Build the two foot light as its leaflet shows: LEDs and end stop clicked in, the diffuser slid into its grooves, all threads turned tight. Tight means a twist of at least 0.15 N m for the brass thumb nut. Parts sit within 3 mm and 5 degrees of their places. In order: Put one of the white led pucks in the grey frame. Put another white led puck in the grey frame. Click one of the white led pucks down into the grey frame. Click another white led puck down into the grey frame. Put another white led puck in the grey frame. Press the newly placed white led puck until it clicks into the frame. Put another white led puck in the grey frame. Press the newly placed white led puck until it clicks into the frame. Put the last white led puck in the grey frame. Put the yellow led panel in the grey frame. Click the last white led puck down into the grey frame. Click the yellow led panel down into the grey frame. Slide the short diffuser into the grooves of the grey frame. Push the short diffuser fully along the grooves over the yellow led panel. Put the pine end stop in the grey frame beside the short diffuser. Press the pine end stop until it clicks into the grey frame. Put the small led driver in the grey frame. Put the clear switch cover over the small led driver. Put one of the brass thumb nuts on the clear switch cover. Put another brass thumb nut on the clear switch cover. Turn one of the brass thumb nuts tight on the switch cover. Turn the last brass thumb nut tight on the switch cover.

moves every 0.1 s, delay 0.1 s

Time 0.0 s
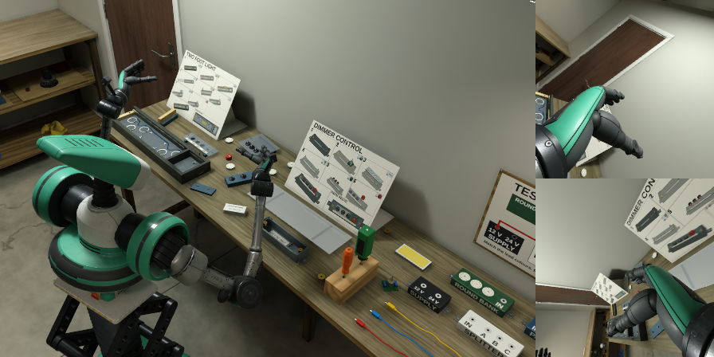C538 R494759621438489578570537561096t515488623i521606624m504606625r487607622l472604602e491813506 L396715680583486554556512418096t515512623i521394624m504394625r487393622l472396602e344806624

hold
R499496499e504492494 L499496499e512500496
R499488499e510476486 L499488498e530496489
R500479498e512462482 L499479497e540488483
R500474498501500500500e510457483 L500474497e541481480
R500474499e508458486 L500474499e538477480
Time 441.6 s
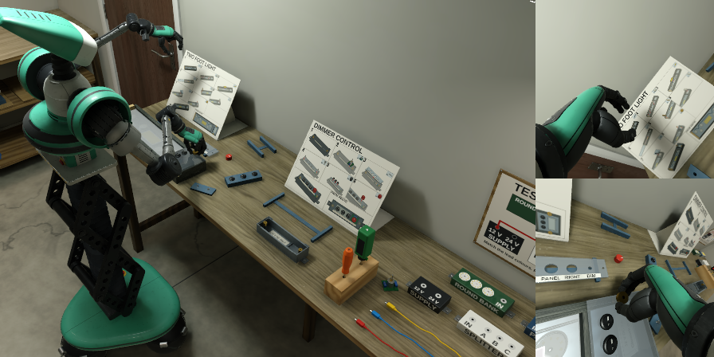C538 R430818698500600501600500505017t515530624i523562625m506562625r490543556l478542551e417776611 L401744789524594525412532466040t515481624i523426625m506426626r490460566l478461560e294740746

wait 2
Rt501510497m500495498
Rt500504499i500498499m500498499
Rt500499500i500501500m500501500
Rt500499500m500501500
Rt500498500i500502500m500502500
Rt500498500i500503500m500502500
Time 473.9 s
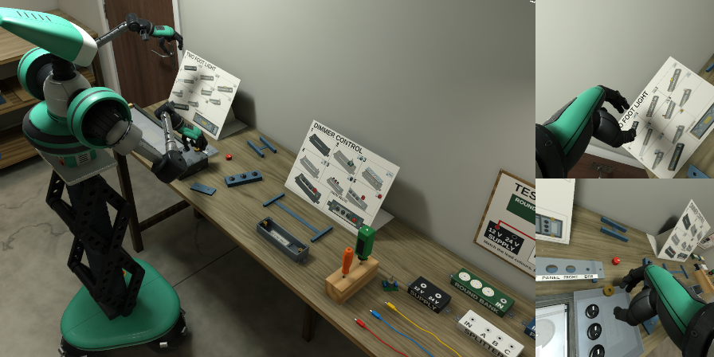C538 R430813697500600500600500509037t515520624i524573625m506573625r490540566l478539559e422772611 L400743788524594526412532466040t515481624i523426625m506426626r490460566l478461560e294740746

R500509499500483500500
R500507499500467501500
R500503499500453501500e525481462
R501500499501446500500
R499500499501444501500
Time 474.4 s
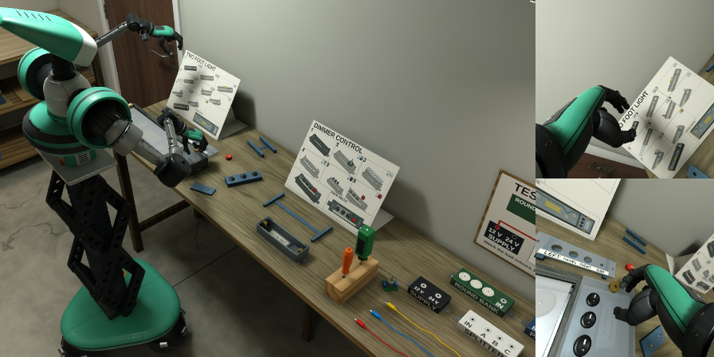C538 R430816697500600499586500552037t515520624i523573625m506573625r490540566l479539560e428768600 L400743789524594525412532466040t515481624i523426625m506426626r490460566l478461560e294740746

R496500501500444501500
R493501502500445501500e522468487
R492501502500449502500i502496500e521468498
R493500501500454502500i503497501
R495500501500456501500
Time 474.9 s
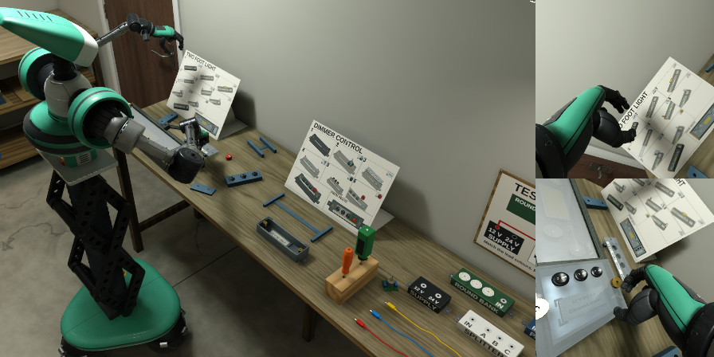C538 R432816696501600499504501600037t515520624i521572625m506573625r490540566l479539560e441752590 L401744788523594526412531466040t515481624i523426625m506426626r490460566l478461560e294740746

R496500500500457501500i503501501
R495501500500456501500i504502501
R494501499499452501500i504504501
R494501499499448501500i505505501
R496500500499462501500i503507500
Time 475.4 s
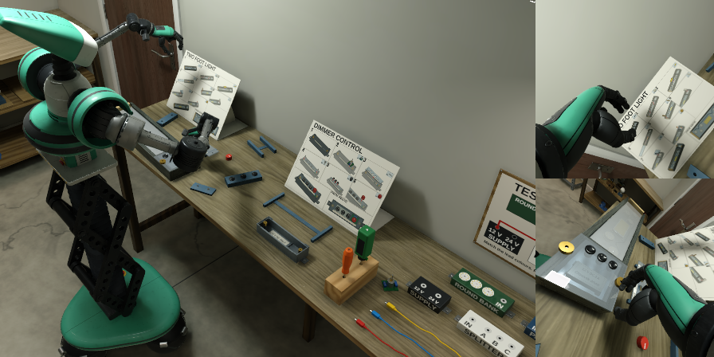C538 R431815697501600500431501572035t515520624i524568625m506573625r490540566l479539560e442749600 L401743788523594526412532466040t515481624i523426625m506426626r490460566l478461560e294740746

R497500500499483501500i502506500m501501500
R498501500i499503500m501502501
R499501499i497499500m501503501
Rm501504502
Rm501504502
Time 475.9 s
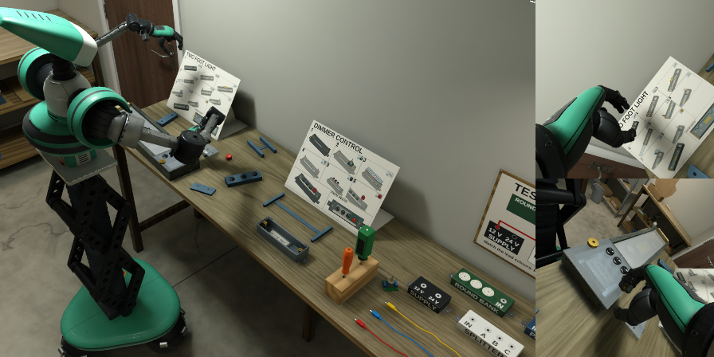C538 R431815697500600501411500545037t515520624i526575626m506570624r490540566l479539560e441749609 L400743788524594526412532466040t515481624i523426625m506426626r490460566l478461560e294740746

Ri498498500m500505502
hold
Ri498498499m500506502
Rm501506502
R500501500t500499500i498499499m501508502
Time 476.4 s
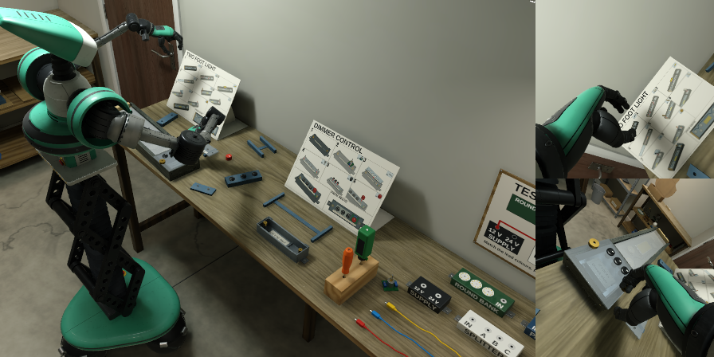C538 R430815697500600501411500545036t515520624i524573625m506571625r490540566l479539560e441749609 L400743788524594526412532466040t515481624i523426625m506426626r490460566l478461560e294740746

R499493500i499500500m501509502
R499484500i500501500
R500478500i501502500m500502500
R500477500m500496499
R500484500
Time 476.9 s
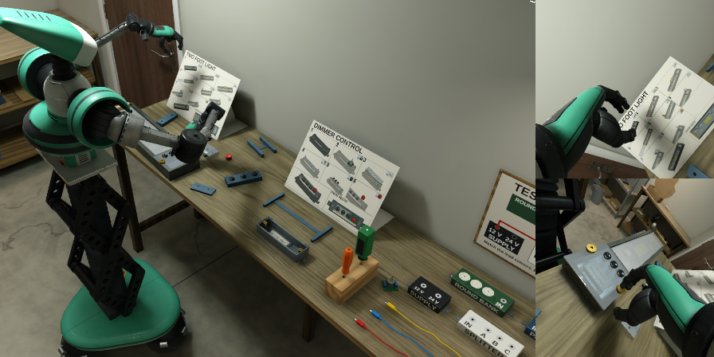C538 R430808697500600500411500545041t515520624i523574625m507578626r490540566l479539560e442748608 L400743789524594525412532466040t515481624i523426625m506426626r490460566l478461560e294740746

R500493499
hold
R500500500
hold
hold
R493505505500498500500t500501500m499498499
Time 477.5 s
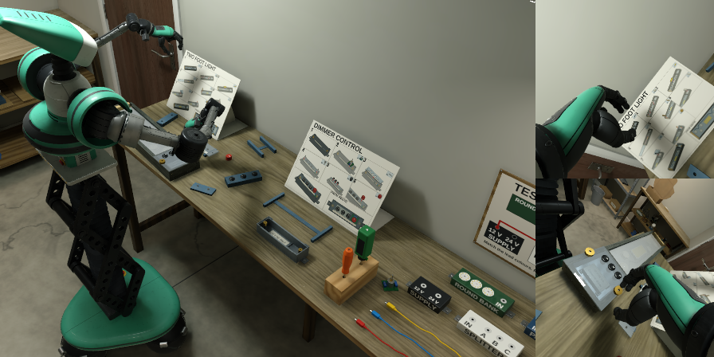C538 R430806697500600500411500545040t515519624i523574625m507575626r490540566l479539560e443746607 L400743788524594526412532466040t515481624i523426625m506426626r490460566l478461560e294740746

R486510510500495500500t500503500l500500499
R483515512500494500500t501507499i500498500m500496499r500500498l500500498e494504518
R484517511500495500500t500501500i500501500m500500501r500500501l500499500
R490516507500497500500t500498500i500499500r500500501
R496515502m500501500l500500501
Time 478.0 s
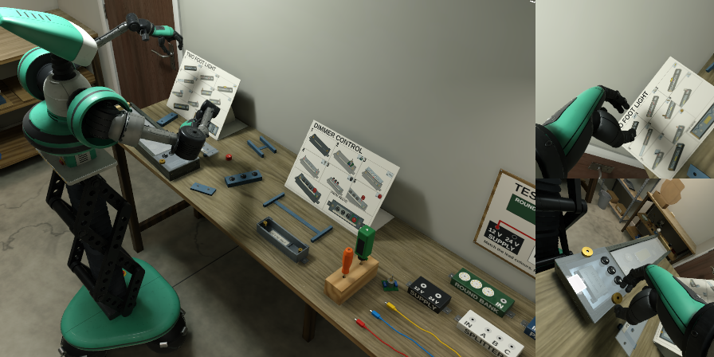C538 R423812702500600500408500538035t515523624i523574625m506573625r490540566l479539559e440748614 L400743789524594526412532466040t515481624i523426625m506426626r490460566l478461560e294740746

hold
R501502499
hold
R500500500
hold
hold
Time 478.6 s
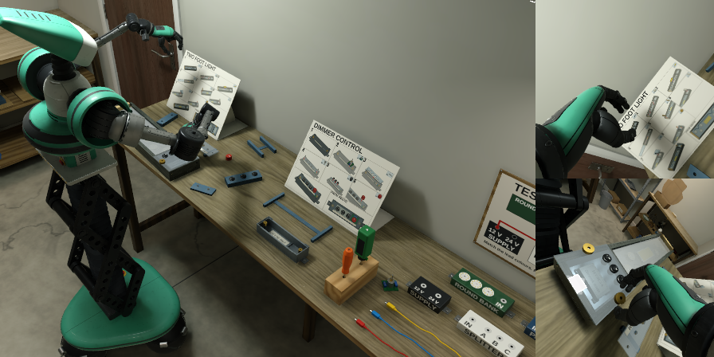C538 R423815702500600500407500538037t515521624i523573625m506573625r490540566l479539560e439750615 L400743788524594526412532466040t515481624i523426625m506426626r490460566l478461560e294740746

hold
R500503500t500502500i500499500m500498500
R500506501t500504500i500497500m500496500
R499505501m500496500
Rt500504500i500497500m500496500
Rt500503500i500497500m500496500
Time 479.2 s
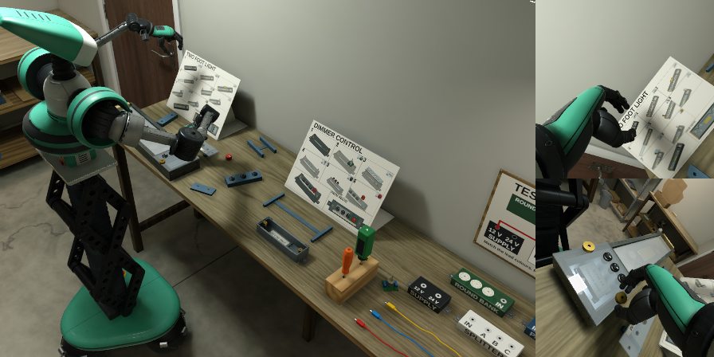C538 R423817702500600500407500538030t515524624i523570625m506569625r490540566l479539560e438751616 L400743788524594526412532466040t515481624i523426625m506426626r490460566l478461560e294740746

Rt500503500i500497500m500496500
Rt500503500i500497500m500496500
Rt500503500i501497500m500496500
Rt500501500i501497500m500496500
R501500499t500498500i500497500m500501500
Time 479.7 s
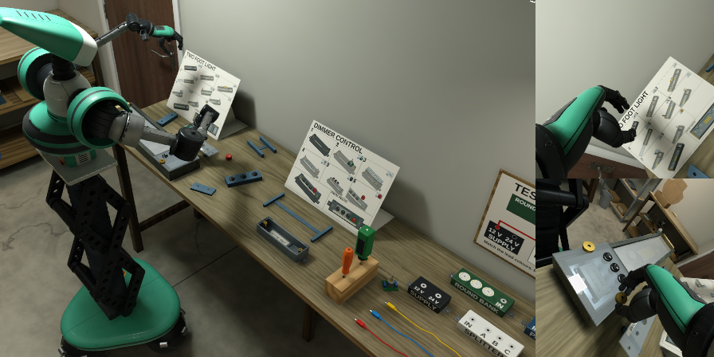C538 R423817702500600500407500538022t515528624i524566625m506564625r490540566l479539560e438751616 L400743788524594526412532466040t515481624i523426625m506426626r490460566l478461560e294740746

R505500498i500497501m500501500
R509500496t500499500i500497501
R511500495t500507499i499497499m500495499r500500499
R513501494t502520494i498489496m499487495r500500497l500500498
R516501493t503530488i497482493m499480491l501500497
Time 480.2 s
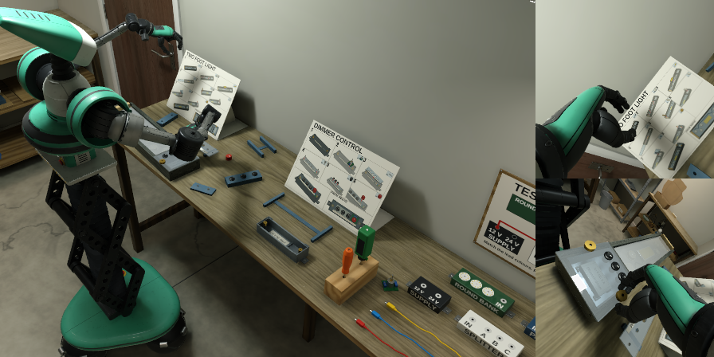C538 R425817701500600500407499537023t515530624i525568626m506569627r490540566l479539560e439751615 L400743789524594525412532466040t515481624i523426625m506426626r490460566l478461560e294740746

R518501493t503526489i497481494m499479491r500500497
R518501493t502522491i496481494m500479491r500500497l501501497
R517502492i496482494r500500497
R517503492i496481493r500500497l500500498
R517503493r500500497l500500498
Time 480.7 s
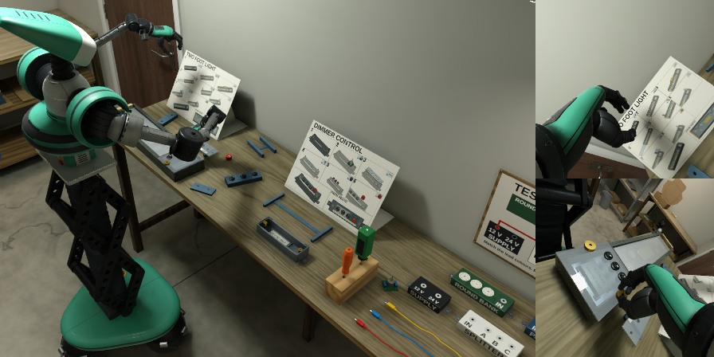C538 R430816699500600500407500537010t517543620i525568626m505568627r490540561l479540555e439750614 L400743789524594525412532466040t515481624i523426625m506426626r490460566l478461560e294740746

R513503494l500500498
Rr500501498l500501498
hold
hold
Rt502517491i496483494r499501498l500501499
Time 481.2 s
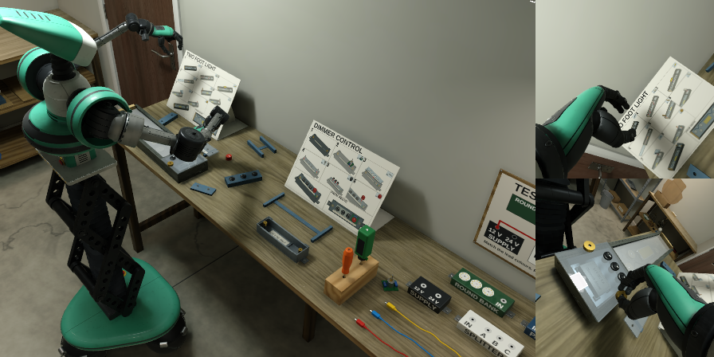C538 R433816698500600500407500538009t516542621i525566625m505567627r490541558l479541552e440750614 L400743788524594526412532466040t515481624i523426625m506426626r490460566l478461560e294740746

hold
hold
R504498498t502515494i498488497m500486494r500501500
R503493498t501505498i499496499m500495498
R498493501t500500499i500502501m500502501r500499500
R494496504t500496501i501505501m500503501r500499500
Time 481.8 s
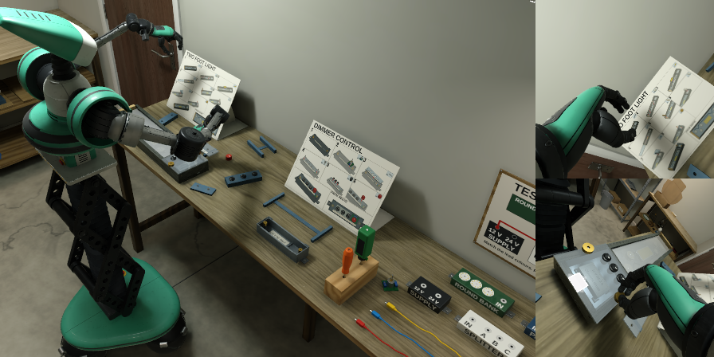C538 R434815698500600500407500538002t517545619i524562624m505564626r490542556l478542551e440749613 L400744789524594525412532466040t515481624i523426625m506426626r490460566l478461560e294740746

R494498504t499490503i501507501m500505501r500499501l500499501
Rt499483503i500510500m500508499r500499502l500500503
R499502501t499483503m501506499r500499506l501498505
R500504500t499487502i499503500m501504499l500499503
Rl501498503
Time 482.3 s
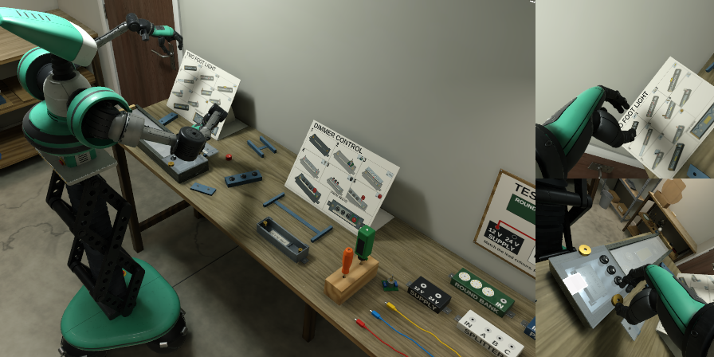C538 R432815699500600500407500538033t515525623i524574625m506573626r490540561l478540555e440749614 L400743788524594526412532466040t515481624i523426625m506426626r490460566l478461560e294740746

Rt500497501r500500502l501499503
Rr500500502
Rt500499500r500500502
Rr500500502l500500501
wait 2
R502502498t500502500i500497500m500497500
R503504497t500505500i500495500m500495500e502498499
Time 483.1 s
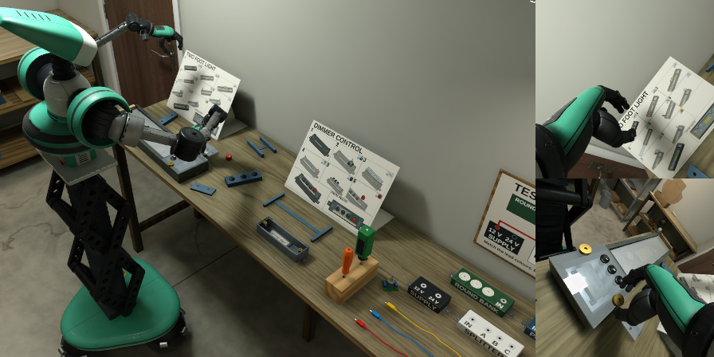C538 R432815699500600500407500538038t515520624i524573625m506574625r490540566l479539559e439750614 L400743788524594526412532466040t515481624i523426625m506426626r490460566l478461560e294740746

R502505498i500495500m500495500
R501505499t500504500i500495500m500495500
R500504500t500504500i500495500m500495500
Ri500495500m500495500
Rt500504500i500494500m500495500
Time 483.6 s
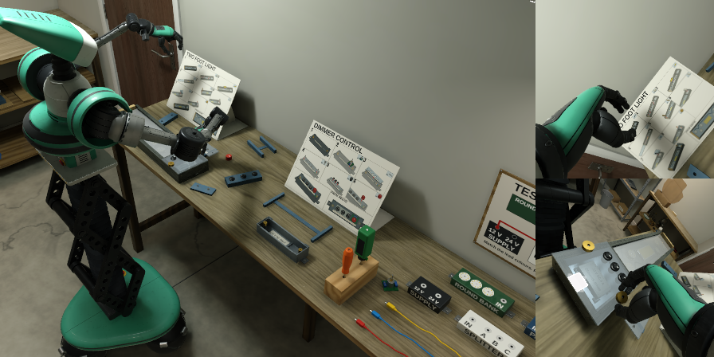C538 R433818698500600500407500538024t515526624i524566626m506566625r490540566l479539559e440750614 L400743788524594526412532466040t515481624i523426625m506426626r490460566l478461560e294740746

Rt500504500i500499500m500495500
Rt500501499i500498499m500499499
Rt501513496i499492497m500494497r500501499l500500499
Rt502524491i498486495m500489494r500500497l501500497
Rt502523492i498487496
Rr500500497l501501497
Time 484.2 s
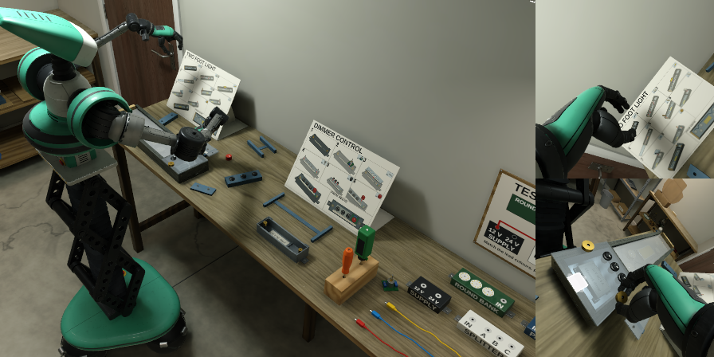C538 R433818698500600500407500538017t515530624i524563625m506562625r490540564l479539558e440750614 L400743788524594526412532466040t515481624i523426625m506426626r490460566l478461560e294740746

Rt503521493m499490496r500500497
R500500499500502500500r500500497l500500498
R500500499500513500500r500500497l500500498
R500500499500523500500
R500499499500518500500t504525491i497486495m500489495r500501498l500501498
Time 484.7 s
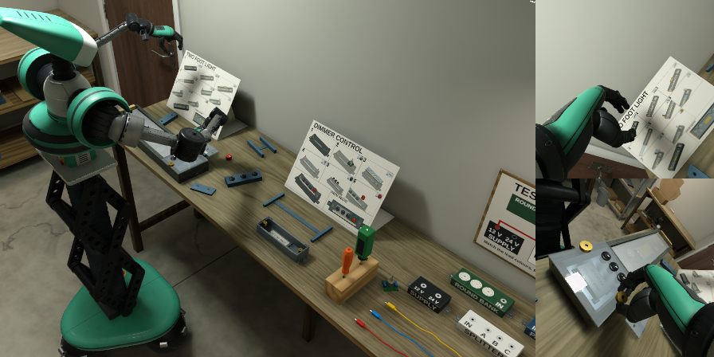C538 R433818698500600500411500545016t514530624i525562625m506561625r490540560l479539554e440750612 L400743789524594525412532466040t515481624i523426625m506426626r490460566l478461560e294740746

Rt505528489i497485494m500487494r500501498
Rt507530487i497484494m499485493l500501498
R500499500500501500500r499501499
R500499500i496484494l500501499
Rr500501499
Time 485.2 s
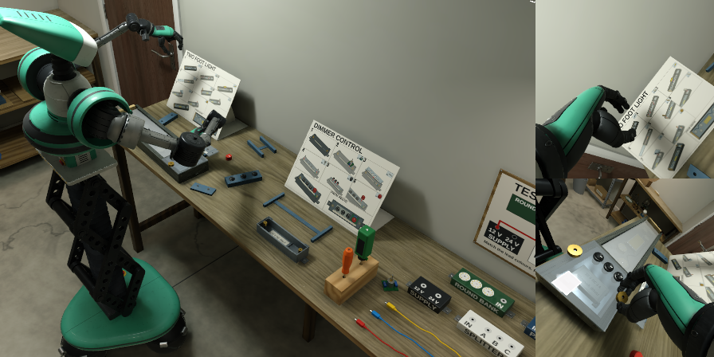C538 R433818698500600500419500559015t513531623i525561625m506562625r490541557l478541551e441750607 L400744789524594525412532466040t515481624i523426625m506426626r490460566l478461560e294740746

hold
hold
R500499501t508529487i497483493r499501499
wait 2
R500499501500510499500
R500499500500518499500
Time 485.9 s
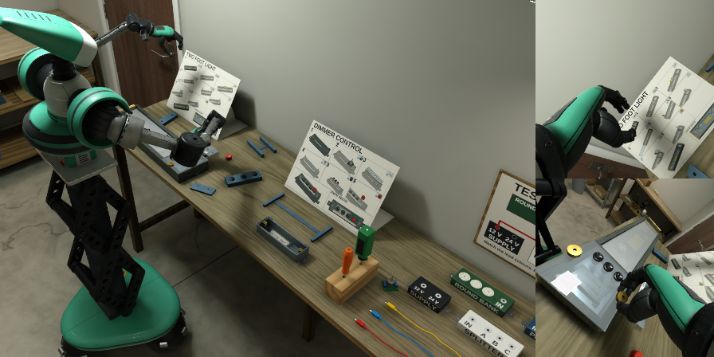C538 R433818698500600500420500560015t514531623i525561625m505561625r489543556l478542551e441751607 L401743788524594526412532466040t515481624i523426625m506426626r490460566l478461560e294740746

R500499500501514500500
hold
Rt510530487r500501500
hold
R500499500500502500500
R500499500500509500500
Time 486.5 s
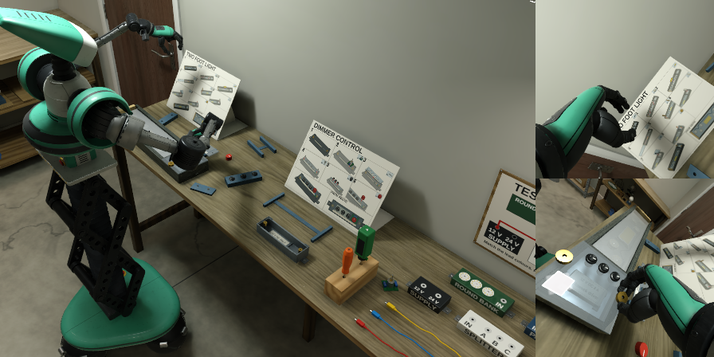C538 R433818698500600500430500572014t512531623i525561625m505562625r490543556l478542551e441751603 L400743788524594526412532466040t515481624i523426625m506426626r490460566l478461560e294740746

R500499500500515500500t512530487i496483493e503495489
R499499500500512500500
hold
hold
hold
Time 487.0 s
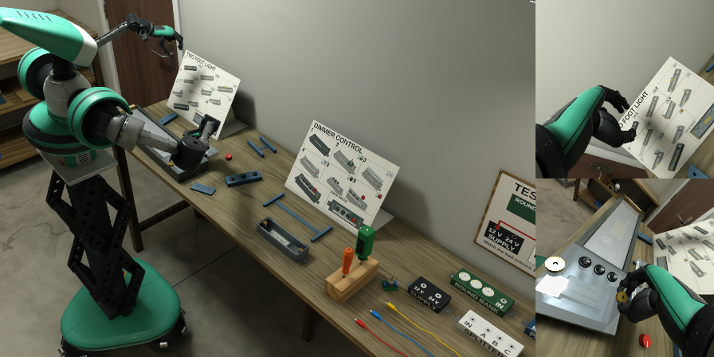C538 R433818698500600500442500581014t512532623i526560625m505561624r490543556l478542551e442749599 L401743788524594526412532466040t515481624i523426625m506426626r490460566l478461560e294740746

R499499500499509500500t514530487i495482493
R500499500500515500500
R500499500500511500500
R500499500500505500500
Rt515531486
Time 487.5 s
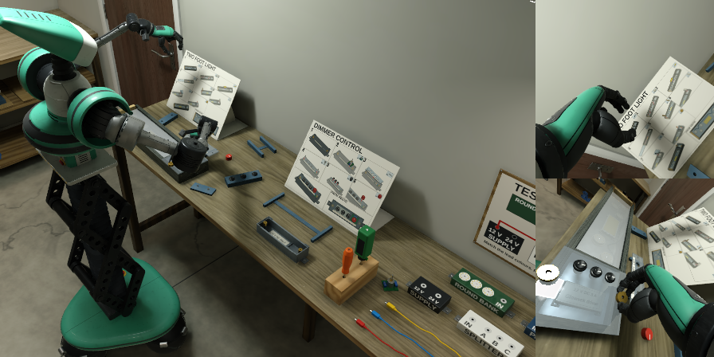C538 R433818698500600500453500588014t512531623i526560625m505561624r490543556l478542551e442749597 L400743788524594526412532466040t515481624i523426625m506426626r490460566l478461560e294740746

hold
R500499500500502499500
R499499500500509499500t516531486i494481492
R499499500500514500500
R500499500500511500500
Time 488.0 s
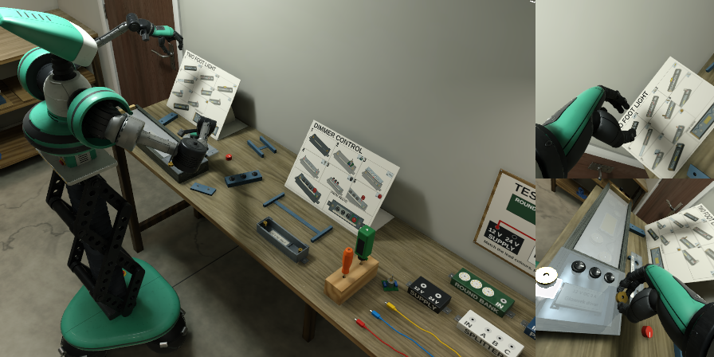C538 R433818698500600500458500591014t512531623i525560625m505561624r490543556l478542551e443749596 L401743788524594526412532466040t515481624i523426625m506426626r490460566l478461560e294740746

Rt515532486i498480492m500490496
hold
hold
Ri495477490m501496498
hold
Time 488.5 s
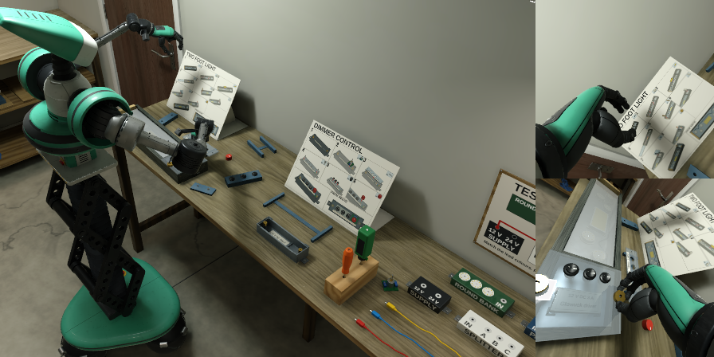C538 R433818698500600500467500594012t516532624i526563626m505554622r490543556l478542551e443749595 L401743788524594526412532466040t515481624i523426625m506426626r490460566l478461560e294740746

hold
R498500500500507500500i493476489m500497499
R498500500500513500500
R498499500500510500500
R497499500500504501500t510530486i497478491m499495496
hold
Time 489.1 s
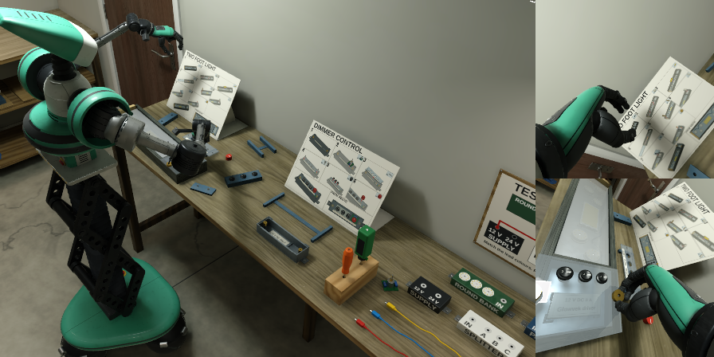C538 R433818698500600500478500598010t517532624i522563626m506552622r490543556l478542551e443749593 L401743788524594526412532466040t515481624i523426625m506426626r490460566l478461560e294740746

hold
R498493501t508522491i498483494m500500501
R498487501t503508498i499494498m500501501
R498488501t500499500i499500500
R497495499499497500500t498494501i500505501m500502500
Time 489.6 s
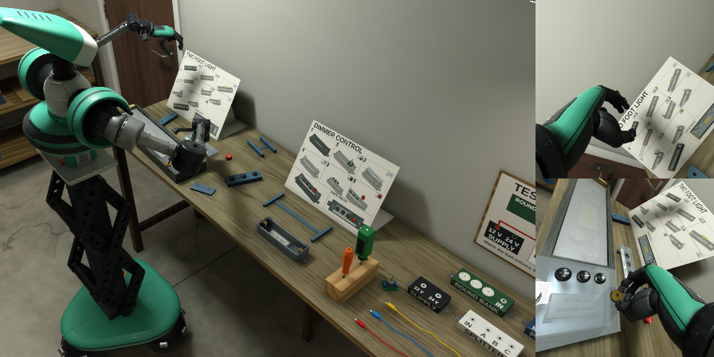C538 R433815698500600500479499598002t519536622i523560625m505549619r490543556l478542551e443748593 L401744788524594526412532466040t515481624i523426625m506426626r490460566l478461560e294740746

R499500499499483499500t497488502i501510501m501512503r500500503l500499501
R500500500500468500500t498487501i501511500m501520505r500498506l501498505
R501500500500460500500t498491501i501508500m501518505r500499503l500499504
R501500501500458500500i500504500r500498505l500499503
R500499501500458500500m500505501r500499504l500500502
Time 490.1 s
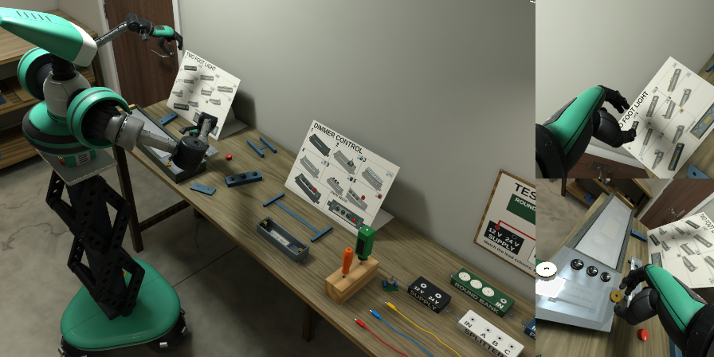C538 R433814698500600499443501582031t516523624i524572626m506567624r490542561l478540555e443748599 L400743788524594526412532466040t515481624i523426625m506426626r490460566l478461560e294740746

R500499500500461500500r500499504
R500499500501476500500l501500502
R500499500500491500500r500500502
Rl501500502
R500500499500500500500
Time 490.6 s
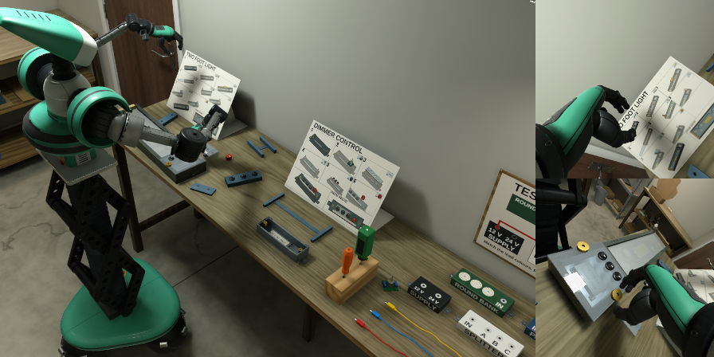C538 R433814698500600500409500542036t515521624i523572626m506572625r490540565l478539558e441749612 L400744789524594525412532466040t515481624i523426625m506426626r490460566l478461560e294740746

hold
hold
Rl500499501
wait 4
R500500499
hold
hold
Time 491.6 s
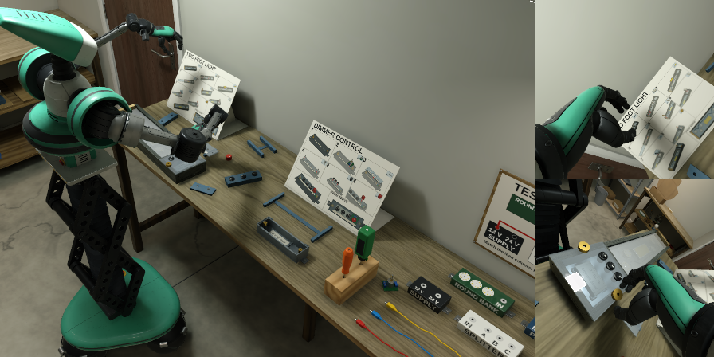C538 R433814698500600500409500542036t515521624i523572626m506572625r490541566l478539560e441749611 L400743788524594526412532466040t515481624i523426625m506426626r490460566l478461560e294740746

hold
R496501498
R492502496e502498495
R494504497
R498505499
R499507500
R500507500
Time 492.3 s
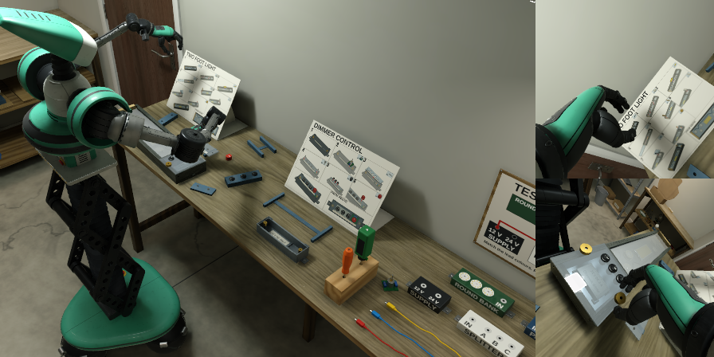C538 R431816697500600500409500543036t515521624i523572626m506572625r490541566l478539560e441749610 L400743788524594526412532466040t515481624i523426625m506426626r490460566l478461560e294740746

hold
hold
R500500499
hold
Rt500503500i500497500m500497500
R500501500t500505500i500495500m500495500
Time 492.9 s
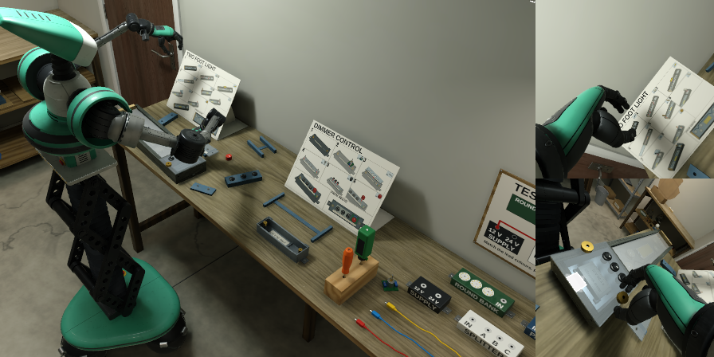C538 R431818697500600500409500542035t515522624i523572626m506572625r490541566l478539560e441749611 L400743788524594526412532466040t515481624i523426625m506426626r490460566l478461560e294740746

Ri500495500
Rt500505500i500494500m500495500
Rt500505500i500494500m500495500
Rt500505500i500494500m500495500
Rt500505500m500501500
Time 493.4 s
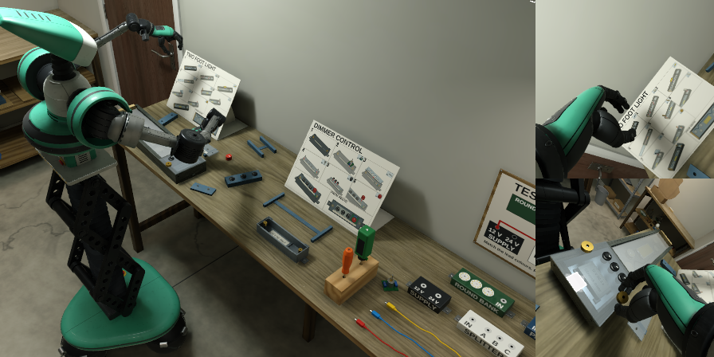C538 R431818697500600500409500542022t515527625i523564626m506565626r490541566l478539560e441749611 L400743788524594526412532466040t515481624i523426625m506426626r490460566l478461560e294740746

Rt500505500i500500499m500501500
Rt500507498i500495498m500495498r500500499
Rt501519493i499489496m500489496r500500497l501501498
Rt503529487i497482494m499484493
Rt503531487i497483494m499483493r500500497l501500497
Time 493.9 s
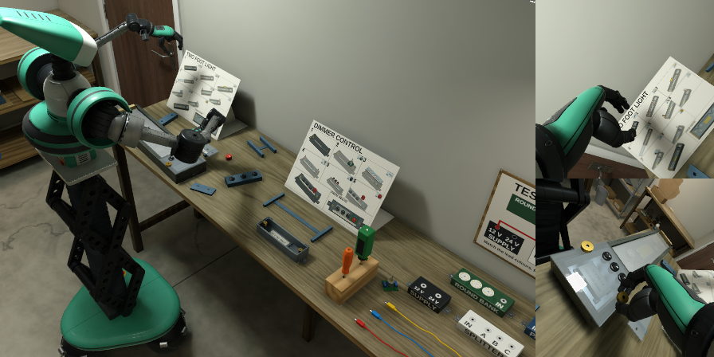C538 R431818697500600500409500542016t515531624i524562625m506564625r490541564l479539558e441749611 L400743788524594526412532466040t515481624i523426625m506426626r490460566l478461560e294740746

Rr500500497l501500497
Rr500500497
Rr500500497l500500498
Rt502530486r500500497l500500498
hold
Rr500501497l500501498
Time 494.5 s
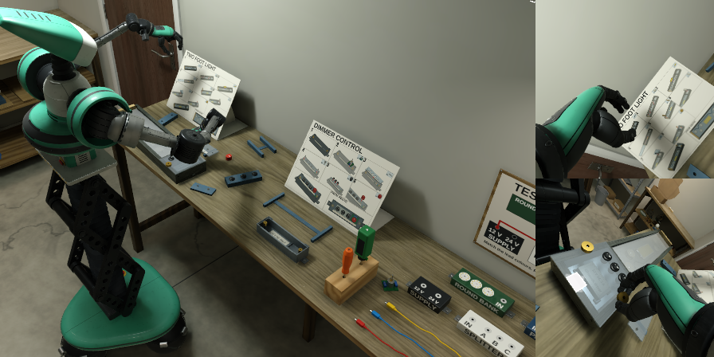C538 R431818697500600500409500543015t516532624i524560625m506563625r490540560l479539554e440750611 L400743788524594526412532466040t515481624i523426625m506426626r490460566l478461560e294740746

hold
hold
R500501500500513500500t502530487m499484492r500501499l500501499
R500501500500525500500
R500500500500519500500
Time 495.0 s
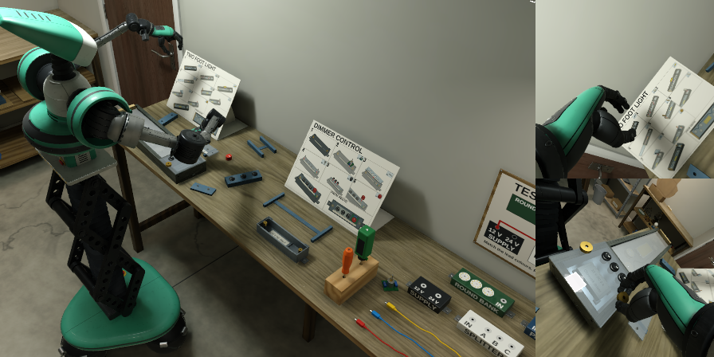C538 R430818697500600500413500549014t516532623i524560625m506563625r490541557l478541552e441750608 L400743788524594526412532466040t515481624i523426625m506426626r490460566l478461560e294740746

R501500501500508500500m500483492r499501499l500501499
hold
hold
R501500501500510500500
R500500500500518500500t507530487m500482492
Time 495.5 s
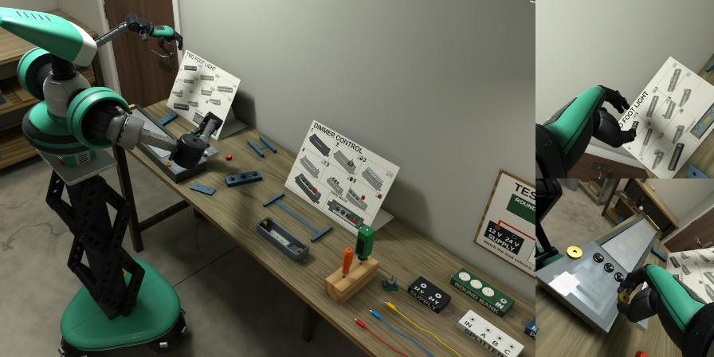C538 R430818696500600500422500563014t513532623i525559625m505564625r489543556l478542551e441750604 L400743788524594526412532466040t515481624i523426625m506426626r490460566l478461560e294740746

R500500500500514500500
hold
hold
R501500500500507499500
R500500500500513499500t510530488e503495491
